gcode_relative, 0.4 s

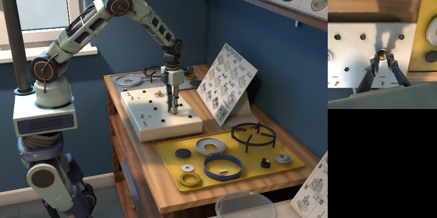R 521 32 929, 0 0 -100, 26 -97 0, 24. Base. Camera 47 -1409 1667, 26 86 -44, 96 -29 -1

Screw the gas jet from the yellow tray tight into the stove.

G91 G1 X-0.4 Y0.0 Z0.0 A0.0 B0.0 C0.0 S1.2
